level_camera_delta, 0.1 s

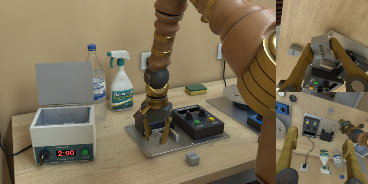R 234 123 814, 0 100 0, -92 0 -39, 100. L 58 490 784, 3 100 6, -91 0 42, 34. Camera 1483, 0 39 92, 100 0 0

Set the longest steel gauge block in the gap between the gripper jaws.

R500500500500500500500 L510494530501524500489
